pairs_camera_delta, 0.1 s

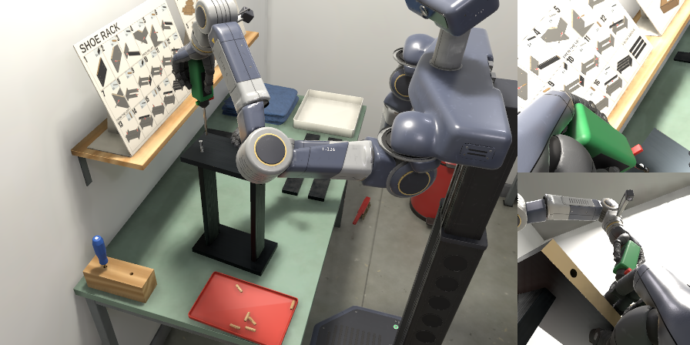R -47 -65 1253, -69 44 -57, 1 -78 -62, 9, tips 14 33 124, 21 58 125, 3 58 125, -14 58 121, -29 57 109. L -138 -217 1106, 5 75 66, 67 46 -58, 35, tips 12 -23 124, 23 -73 126, 6 -74 125, -13 -63 120, -28 -68 109. Base. Camera 1093, 0 -79 -62

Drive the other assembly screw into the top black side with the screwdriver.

R: position x=+0 y=+1 z=+0 rotation rx=-0.5 ry=+0.0 rz=-0.6 grip=-9 thumb thumb_x=+7 thumb_y=+46 thumb_z=-28 index index_x=-1 index_y=-25 index_z=-12 middle middle_x=+2 middle_y=-16 middle_z=-8 ring ring_x=+1 ring_y=-4 ring_z=-1 little little_x=+0 little_y=-5 little_z=-1 | L: position x=-12 y=+1 z=+9 rotation rx=+0.3 ry=+0.4 rz=+0.7 grip=-15 thumb thumb_x=+11 thumb_y=-47 thumb_z=-23 index index_x=-3 index_y=+31 index_z=-11 middle middle_x=-1 middle_y=+17 middle_z=-6 ring ring_x=+0 ring_y=+1 ring_z=-1 little little_x=+0 little_y=+0 little_z=+0 | base forward=+0 left=+0 turn_left=+0.0
